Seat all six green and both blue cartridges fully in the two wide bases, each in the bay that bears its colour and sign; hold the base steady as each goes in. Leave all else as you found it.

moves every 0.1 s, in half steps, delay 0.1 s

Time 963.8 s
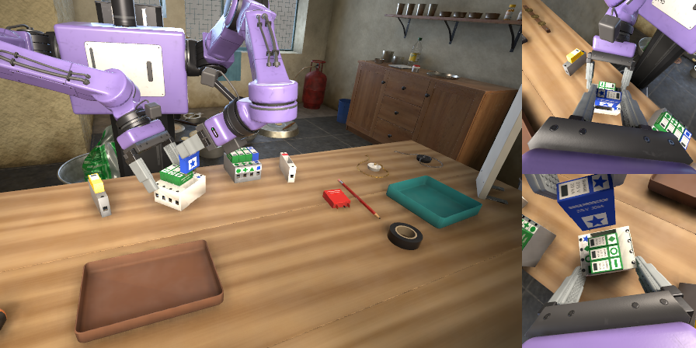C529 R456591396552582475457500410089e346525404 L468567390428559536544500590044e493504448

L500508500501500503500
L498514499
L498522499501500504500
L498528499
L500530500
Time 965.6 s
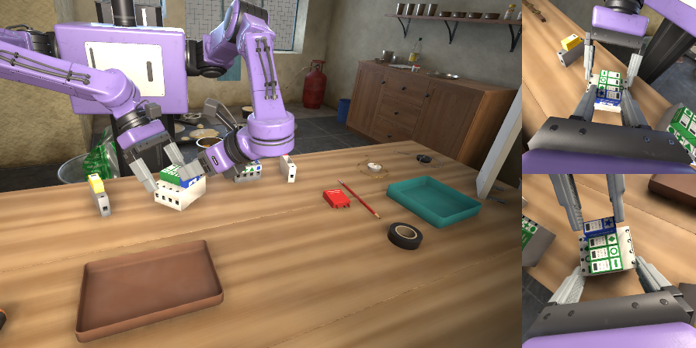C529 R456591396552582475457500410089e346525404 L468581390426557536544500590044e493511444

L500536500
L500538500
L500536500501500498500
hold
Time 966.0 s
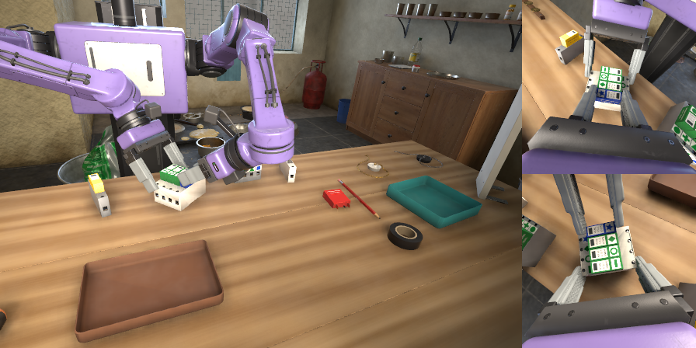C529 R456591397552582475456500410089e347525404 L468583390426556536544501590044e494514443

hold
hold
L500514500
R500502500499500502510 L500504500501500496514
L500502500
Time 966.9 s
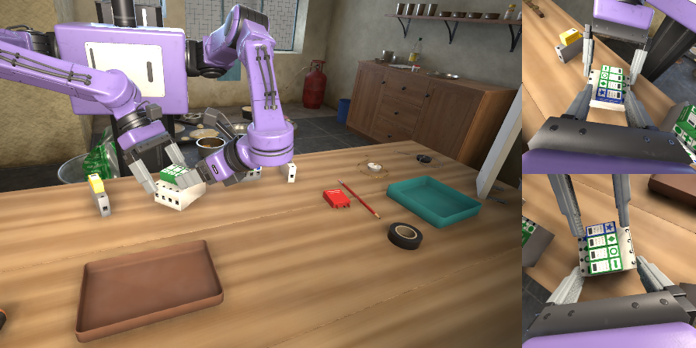C529 R456591397552582475456500410094e347524404 L468583391426557536544500590058e493513443

R496464501 L503478499
R473430518 L508466501497502497500
R441398541 L520458505494504492500
R406376569 L551466507488514479500
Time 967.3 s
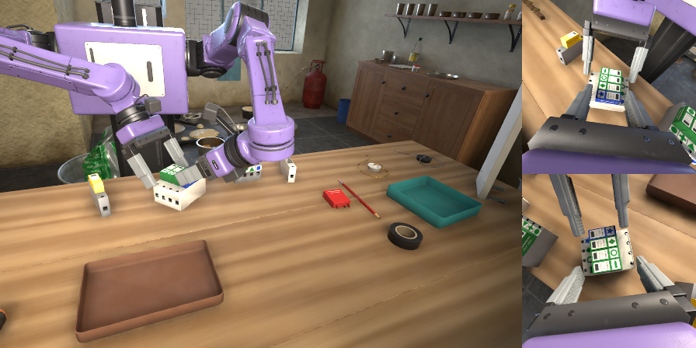C529 R454585397551582475456500410094e343520405 L469580390427558536544500590058e493510445

R385372583 L587480511478524465500e483462511
R401390574 L628492514466536450500
R432418551 L659498517457544441500
R468452527 L679500519448550436500
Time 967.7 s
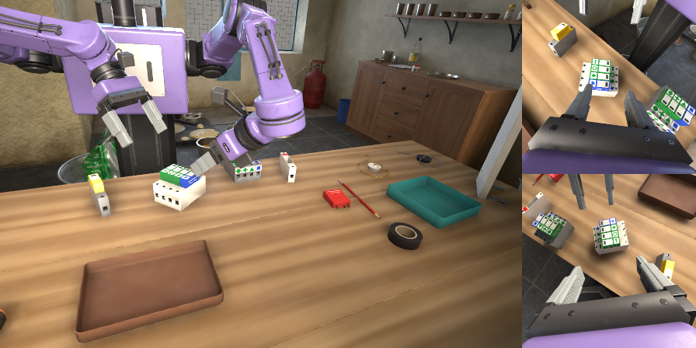C529 R438565409552581474456499410094e326510411 L482576392444574536555501583058e491503447

L690504519442552436500
L694512520437554438500
L694520520432554441500
L693526522428554446500
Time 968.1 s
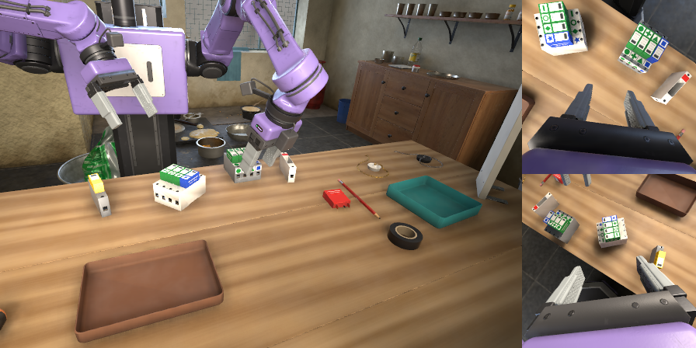C529 R436561411552582475457500410094e325509412 L511578395481596520576502565058e489491456

L691530521426554451500
R500500500 L675534520429550461500
L651534516437542468500
L606528511453530477500
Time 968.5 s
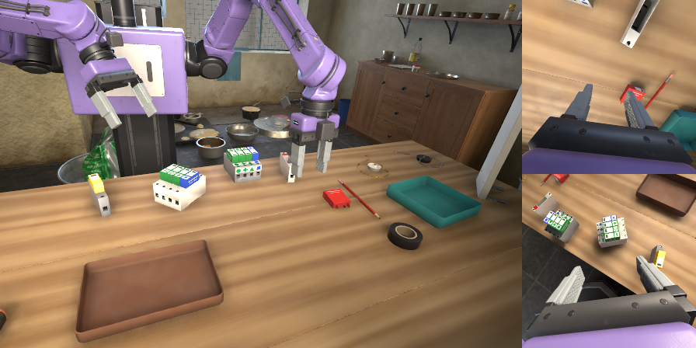C529 R436561411552582475457500410094e325509412 L540582399506598483591501540058e500485471

L565520508469518485500
L531510502484510492500
L513506500
L504502499
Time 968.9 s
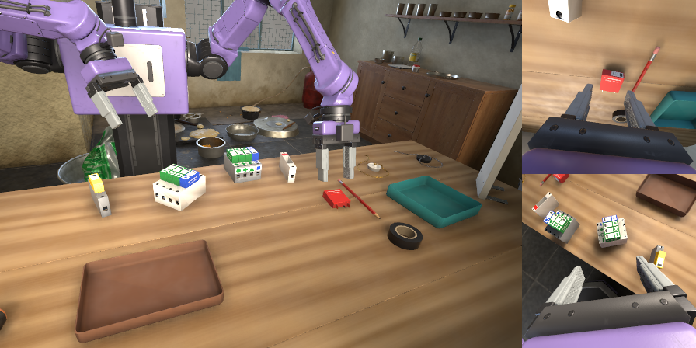C529 R436561411552582475456500410094e325509412 L551585400511593465595500530058e507487477

hold
hold
hold
L500512500
L499524502
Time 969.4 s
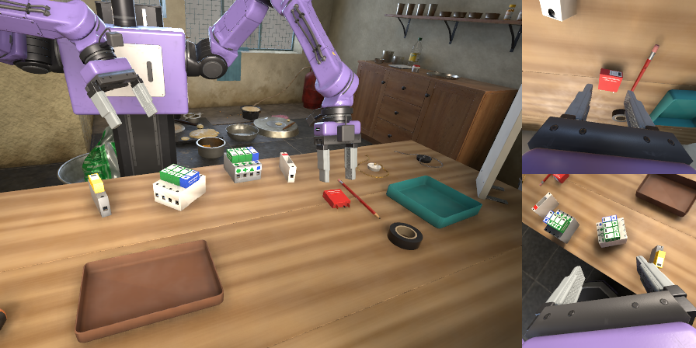C529 R435561411551582475456500410094e325509412 L552586400511593465595500530058e507487477

L501542503
L502550501497500501500
L500552500
L500544500
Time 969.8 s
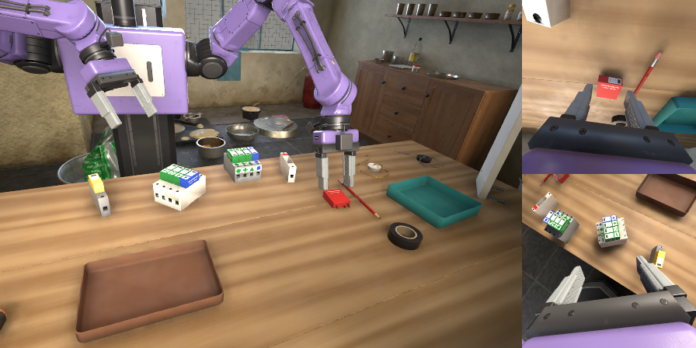C529 R436561411551582475456500410094e325509412 L552593400511593464595500530058e510490476

L499530502
L499516502
hold
hold
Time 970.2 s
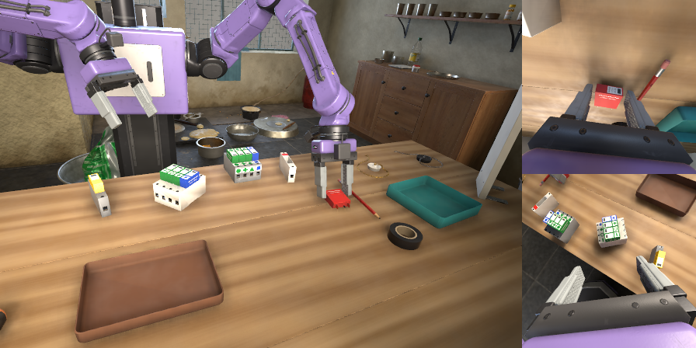C529 R436561411551582475456500410094e325509412 L552597401511593464595501530058e511492475

hold
L500500500500500500472
hold
hold
hold
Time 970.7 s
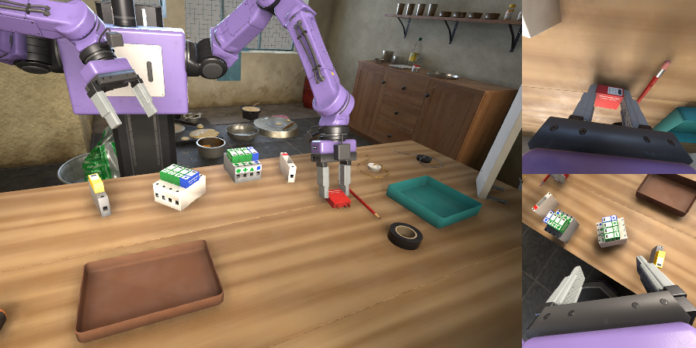C529 R436561411551582475456500410094e325509412 L552597401511593464595501530044e511492475

L500494500
L498486499500498500500
L487480500500492500500
L470476500500482500500
L453482501501474498500
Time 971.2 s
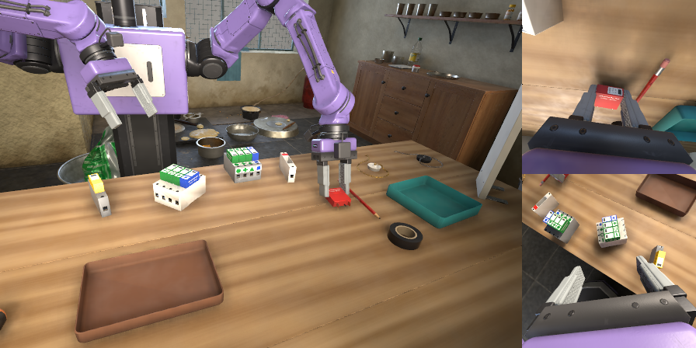C529 R436561411551582475456500410094e325509412 L551595401511593464595501532044e509490475

L441488501501466498500
L435500503502464501500
L437510504500462500500
L450516504500470500500
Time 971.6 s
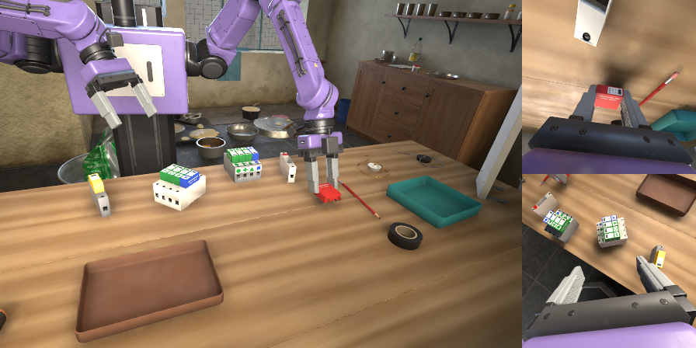C529 R435561411551582475456500410094e325509412 L542593401518593467588500548044e496485469

L467520504500480500500
L485516501
L494512500
L500506500500498500514
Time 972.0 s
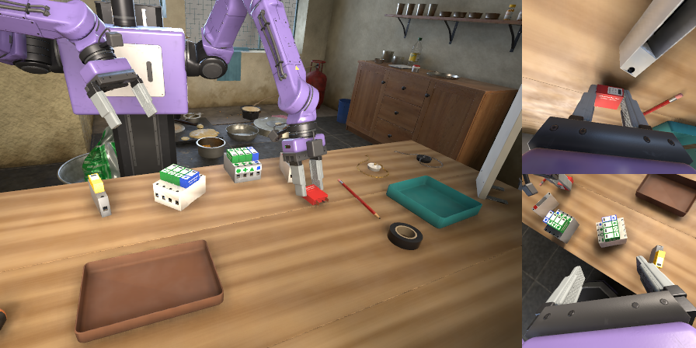C529 R435561411551582475456500410094e325509412 L537596401522593469582500558044e491485465

L500502500
L500500500500500500500
hold
hold
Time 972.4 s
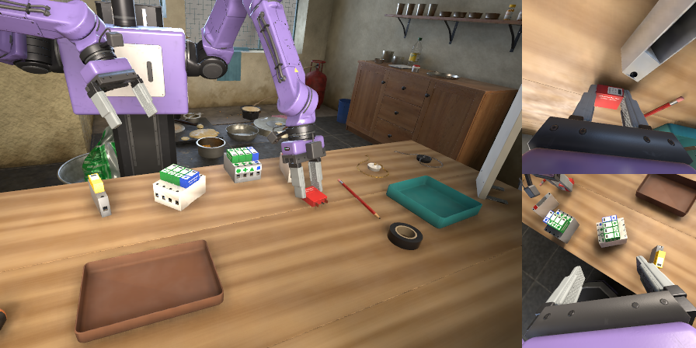C529 R435561411552582475456500410094e325509412 L537597401522593469581500558047e491485464

hold
hold
hold
L500488500
L499472504
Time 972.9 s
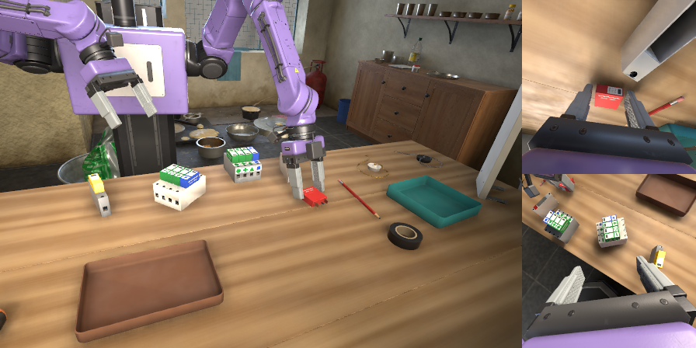C529 R435561411552582475456500410094e325509412 L537597401522593469582500558058e491485465

L499440515504500501500
L498410529507500504500
L498386548512500508500
L498376561515500512500
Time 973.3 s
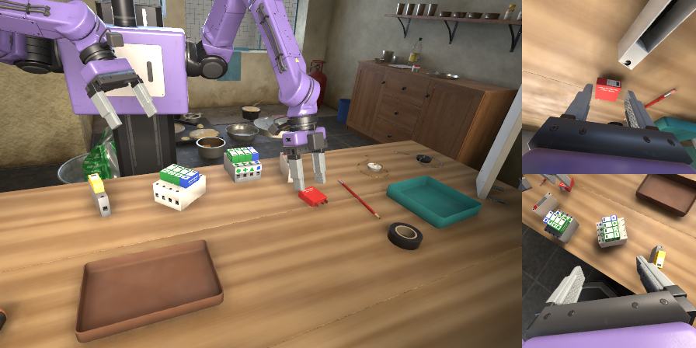C529 R436561411551582475456500410094e325509412 L537587403521593471582500558058e488479471

L500374557514500509500
L500380544510500508500
L500402525507500504500
L500430513
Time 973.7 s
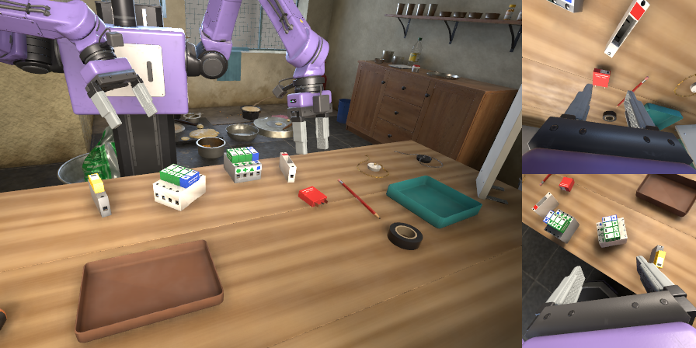C529 R436561411551582475457500410094e325509412 L537568412516596477582500558058e483472483

L501462504
hold
hold
hold
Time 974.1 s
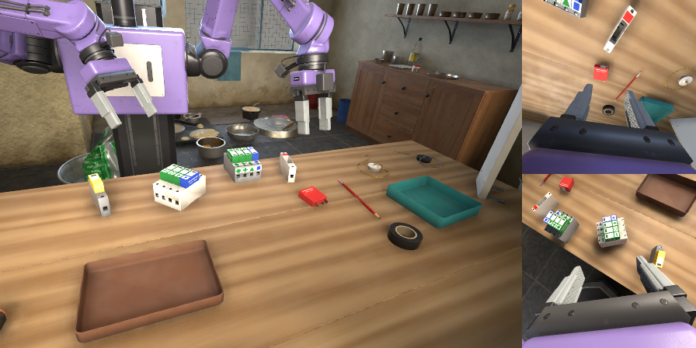C529 R436561411551582475456500410094e325509412 L537561412515596478582500558058e482471484

hold
hold
hold
hold
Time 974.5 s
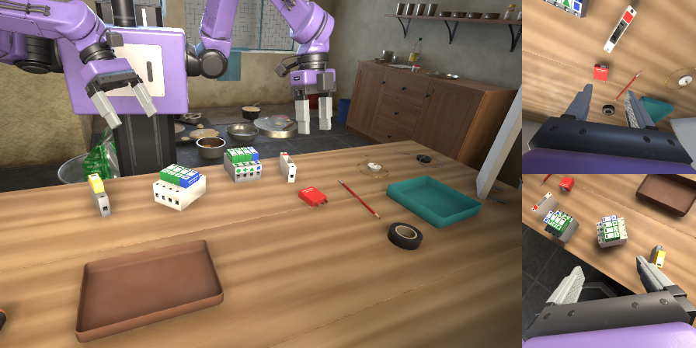C529 R435561411552582475456500410094e325509412 L537561412515596478582500558058e482472484

hold
hold
hold
hold
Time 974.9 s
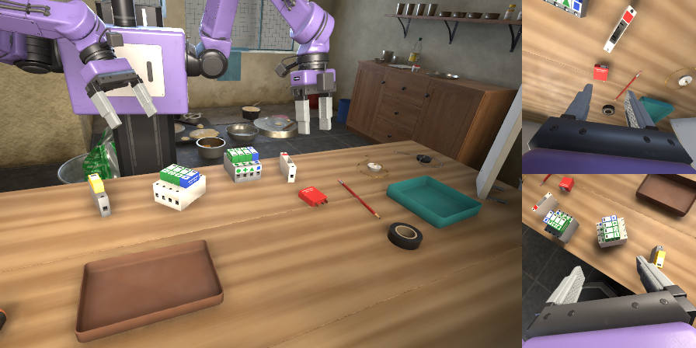C529 R436561411551582475456500410094e325509412 L537561412515596478582500558058e482472484

done
